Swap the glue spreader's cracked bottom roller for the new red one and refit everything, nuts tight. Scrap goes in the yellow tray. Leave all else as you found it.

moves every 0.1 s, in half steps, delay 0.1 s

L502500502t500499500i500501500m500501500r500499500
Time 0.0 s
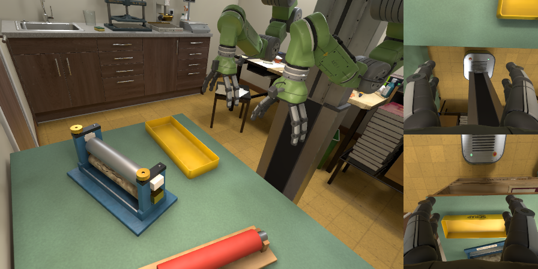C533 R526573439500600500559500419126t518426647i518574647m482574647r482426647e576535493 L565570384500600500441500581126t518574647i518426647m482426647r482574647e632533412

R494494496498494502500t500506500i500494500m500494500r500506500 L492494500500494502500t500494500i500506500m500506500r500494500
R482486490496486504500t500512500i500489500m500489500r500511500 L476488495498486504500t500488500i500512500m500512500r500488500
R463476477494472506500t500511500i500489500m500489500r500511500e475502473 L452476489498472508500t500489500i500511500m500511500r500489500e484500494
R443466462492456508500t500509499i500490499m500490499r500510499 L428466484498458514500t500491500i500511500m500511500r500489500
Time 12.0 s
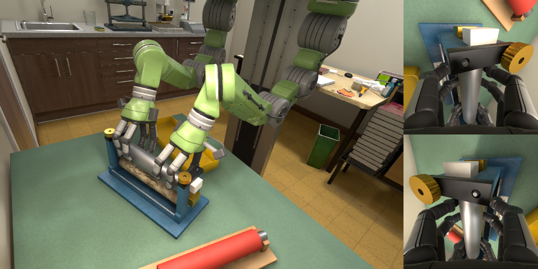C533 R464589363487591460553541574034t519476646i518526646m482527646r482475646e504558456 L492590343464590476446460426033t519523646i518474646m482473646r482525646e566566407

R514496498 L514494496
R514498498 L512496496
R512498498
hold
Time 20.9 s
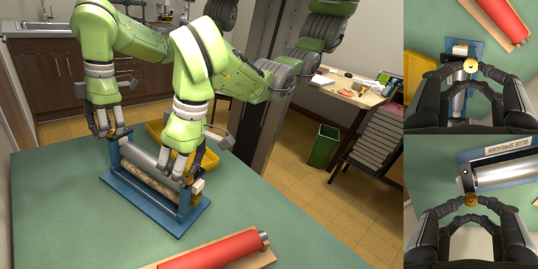C533 R447574363496600494578500437020t519483645i518519645m482505641r482495641e487530433 L497575332494600503461500408020t519517645i518482645m482495640r482505640e551536385

R520496501500384500500t499533482i500453469m500470479r500530479 L506494488500384500500
R522496505500384500500 L510496488500384500500
R522496509500384502500 L512496490500384500500
R520496511500384502500e498488496 L514496492500382500500e498500498
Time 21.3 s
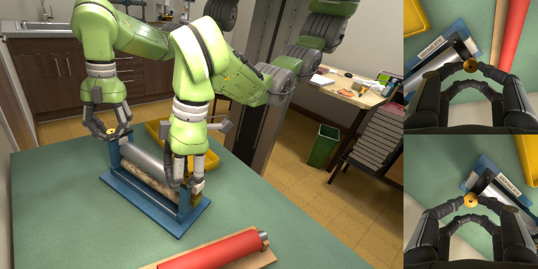C533 R451574362501600493598500517020t518482645i518518645m482505641r482495641e487527434 L497575328493600497543500410020t519517645i518482645m482495640r482505640e551538384

R518496514502384500500i500455470r500529479e496492494 L518496494500382500500e496498498
R516496516502382500500t500533482i500455471m500471480r500529480e496492494 L520496497500384500500e496496498
R512496518500384500500t500533482i500456471 L520496501500384498500
R509496520500384500500i500456472m500472481r500528481e496494496 L522496505500384498500e498492498
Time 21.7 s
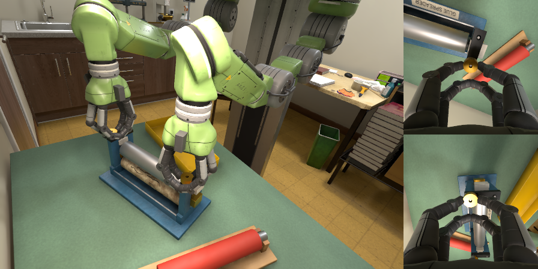C533 R454574364506600497551500586020t518482646i518518645m482505641r482495641e487525434 L500575326498600493597500474020t519517645i518481645m482495640r482505640e551539384

R505496520500384500500 L520496507500384500500
R501496522500384500500e496498496 L520496511500384500500e498494498
R499496522500384500500e498500496 L518494514500384500500
R495496520500382500500t500532483i500457472e498496496 L516496516500384500500
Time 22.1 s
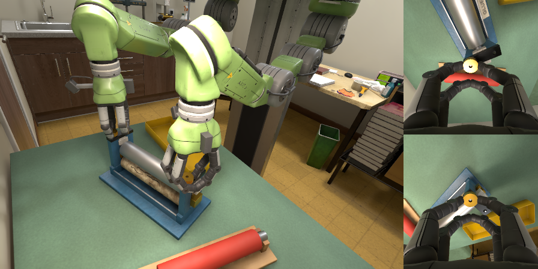C533 R454574368507600502470500595020t519482646i518518645m482505641r482495641e487524434 L504575326504600494583500556020t519517645i518482645m482495640r482505640e550539384

R494496518500382500500e498492496 L512494518500384500500
R490496514500384502500 L509494520500382500500
R490496510500392502500e498494496 L507496520500390500500
R494496508500430500500 L506496514500432500500
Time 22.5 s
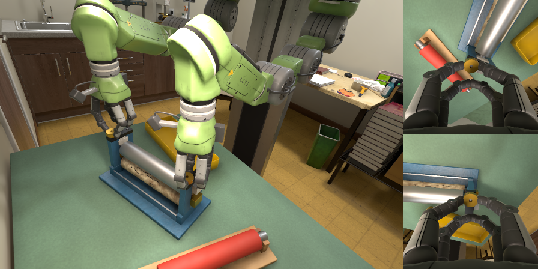C533 R452574370503600506413500549020t519482646i518518645m482505641r482495641e487522434 L505575329507600499523500597020t519518645i518483645m482495640r482505640e550538384

L504496508500474500500
Ri500457473m500473482r500527482 Lt500464479i500547467m500532476r500468476
hold
Rt500524489i500465482m500479488r500521488 Lt500472486i500538479m500525484r500475484
R504496504500504500500t500509497i500487496m500492497r500508497 L504496504498504502500t500490496i500514495m500510495r500490495
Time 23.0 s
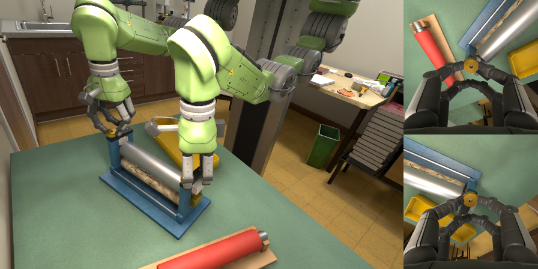C533 R451574371501600507402500520020t519482646i518518646m482505641r482495641e487522434 L505575330507600501492500600020t518518645i518482645m482495640r482505640e551536385

R506496504500514500500t500499500i500500501m500500499r500500499 L504496502498516502500t500501500i500500501m500500501r500500501
R510498500500552500500t500499500i500501500m500501500r500499500 L502496496500552500500t500501500i500499500m500499500r500501500
R514498498500592500500t500498499i500501499m500501499r500499499 L502496492500590500500t500501500i500499500m500499500r500501500
R514498494500610500500t500498500i500501499m500501500r500499500 L498498492500610500500t500501499i500499499m500499499r500501499
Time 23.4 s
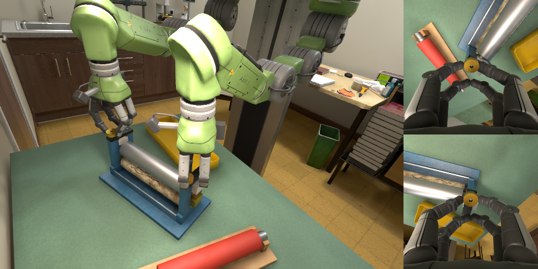C533 R452574370503600506410500544026t519480646i518521647m482507642r482493642e487523434 L505574329507600499518500598026t518521646i518480646m482493642r482507642e551536385

R512500492500612500500t500496500i500503499m500507501r500493501 L496498490500614500500t500503499i500498499m500498499r500502499
R510498490498612502500t500495500i500504500m500512503r500488503 L492498492500612500500t500502500i500497499
R508498490500614502500t500497501m500513504r500487504 L490498494500612500500t500500501m500498500r500502500
R506498490500614500500m500510504r500489504 L488498500500612500500i500499500m500493502r500507502
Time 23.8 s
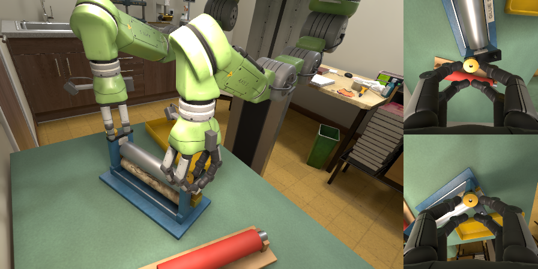C533 R454574368506600503462500592032t519476646i518524646m482513643r482487643e487529433 L504574327504600495578500562030t518524645i518478645m482492641r482508641e551535385

R502498488498612500500m500507502 L488496502500612500500t500500501i500499501m500489504r500511504
R496498488498612500500m500504501r500496501 L488498504500612500500t500502500m500488504r500512504
R494498490500612500500 L488498506500612502500t500502500i500499501m500491503r500509503
R492498492500612500500 L488498510500612502500m500494502r500506502
